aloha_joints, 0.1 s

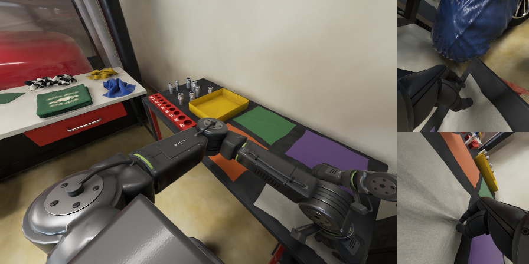R joints 91 48 -111 91 102 -31 -42, 581 -174 12, 25 -8 -97, 31 95 1, 0, tips 13 33 103, 14 46 104, 6 38 53, -9 36 47, -18 35 43. L joints 76 1 -92 101 64 -53 -6, 358 -206 42, 26 -6 -96, 25 97 0, 16, tips 13 -20 104, 13 -59 105, 5 -36 62, -8 -34 55, -18 -33 50. Torso joints 585. Base. Head 36 44. Camera 120 47 510, 58 43 -69, 59 -81 0
[1.326, 0.025, -1.599, 1.766, 1.115, -0.924, -0.099, 0.19, 0.013, -0.020, 0.104, 0.013, -0.059, 0.105, 0.005, -0.036, 0.062, -0.008, -0.034, 0.055, -0.018, -0.033, 0.050, 1.581, 0.837, -1.930, 1.586, 1.788, -0.541, -0.738, 0.00, 0.013, 0.033, 0.103, 0.014, 0.046, 0.104, 0.006, 0.038, 0.053, -0.009, 0.036, 0.047, -0.018, 0.035, 0.043, 0.585, 0.000, 0.000, 0.000, 0.631, 0.762]

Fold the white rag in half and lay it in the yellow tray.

[1.322, 0.117, -1.596, 1.854, 1.081, -0.937, -0.051, 0.25, 0.013, -0.016, 0.104, 0.013, -0.063, 0.105, 0.005, -0.036, 0.063, -0.008, -0.034, 0.056, -0.018, -0.033, 0.051, 1.577, 0.835, -1.930, 1.582, 1.790, -0.540, -0.741, 0.00, 0.014, 0.043, 0.099, 0.016, 0.036, 0.100, 0.006, 0.038, 0.054, -0.009, 0.036, 0.048, -0.018, 0.035, 0.043, 0.585, 0.000, 0.000, 0.000, 0.631, 0.762]
